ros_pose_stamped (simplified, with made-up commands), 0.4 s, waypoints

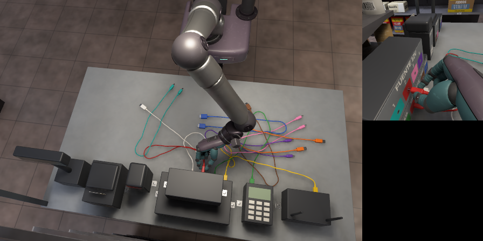R 577 66 915, 67 -5 -74, -1 -100 6, 0, tips 17 36 124, 16 57 125, 7 45 62, -11 44 55, -23 42 51. Base. Camera 834 95 1950, -38 -13 -91, -17 98 -7
pose: {position: {x: 0.5769, y: 0.0664, z: 0.9153}, orientation: {x: 0.933, y: 0.005, z: 0.359, w: 0.029}}
gripper: {position: 0.0003}
thumb: {thumb_x: 0.0171, thumb_y: 0.0360, thumb_z: 0.1239}
index: {index_x: 0.0159, index_y: 0.0573, index_z: 0.1251}
middle: {middle_x: 0.0067, middle_y: 0.0453, middle_z: 0.0622}
ring: {ring_x: -0.0106, ring_y: 0.0435, ring_z: 0.0554}
little: {little_x: -0.0225, little_y: 0.0416, little_z: 0.0509}
base: {forward: 0.0000, left: 0.0000, turn_left: 0.000}

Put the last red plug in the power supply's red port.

pose: {position: {x: 0.5867, y: 0.0682, z: 0.9146}, orientation: {x: 0.931, y: -0.002, z: 0.363, w: 0.029}}
gripper: {position: 0.0000}
thumb: {thumb_x: 0.0205, thumb_y: 0.0653, thumb_z: 0.1110}
index: {index_x: 0.0219, index_y: 0.0282, index_z: 0.1100}
middle: {middle_x: 0.0067, middle_y: 0.0453, middle_z: 0.0630}
ring: {ring_x: -0.0099, ring_y: 0.0433, ring_z: 0.0556}
little: {little_x: -0.0213, little_y: 0.0415, little_z: 0.0510}
base: {forward: 0.0000, left: 0.0004, turn_left: 0.000}
